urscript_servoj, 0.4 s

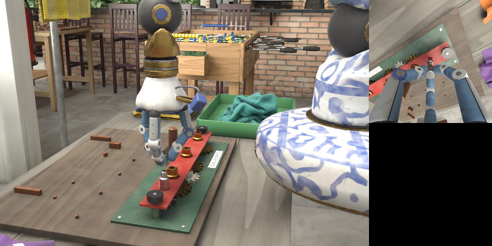R joints -23 24 0 127 1 29 -8, 390 145 124, -1 0 -100, 86 51 0, 16, tips 0 -15 146, 12 7 146, -16 9 146. Torso joints 569. Base. Camera 170 784 397, 26 -92 -30, -96 -27 0
servoj([-0.4072, 0.4259, 0.0023, 2.2091, 0.0123, 0.5113, -0.1361])
rq_move(227)
set_thumb([0.000, -0.015, 0.146])
set_index([0.012, 0.007, 0.146])
set_middle([-0.016, 0.009, 0.146])
set_torso([0.569])
set_base([0.000, 0.000, 0.0000])

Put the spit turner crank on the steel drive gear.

servoj([-0.4293, 0.4389, -0.0097, 2.2015, -0.0066, 0.5180, -0.1171])
rq_move(254)
set_thumb([0.000, 0.003, 0.136])
set_index([-0.009, -0.005, 0.132])
set_middle([0.006, -0.004, 0.132])
set_base([0.000, 0.000, 0.0001])
